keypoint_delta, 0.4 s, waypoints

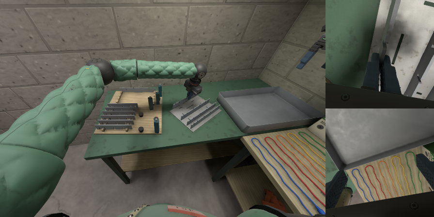R 689 215 501, 0 100 0, 100 0 3, 110. L 182 488 620, -9 99 12, 59 15 -79, 5. Base. Head -2 43. Camera 565, 0 69 72, 100 1 0

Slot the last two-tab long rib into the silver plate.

R500500501500500499500500499 L501532500497499505502501497 B500500500
